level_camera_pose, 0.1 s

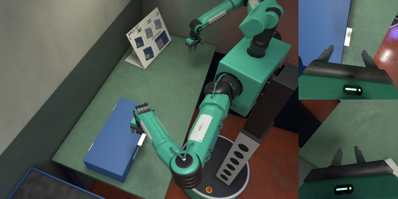R 297 1115 1320, 0 100 -1, -79 0 -62, 38. L -46 1091 630, -6 100 2, 93 6 -36, 90. Base. Camera 2135, -1 78 62, 100 1 0
R574779580500600499421500438038 L488773408494600502593506464090 B500500500

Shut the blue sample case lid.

R574779580500600499421499438038 L492765402497600501593503464090
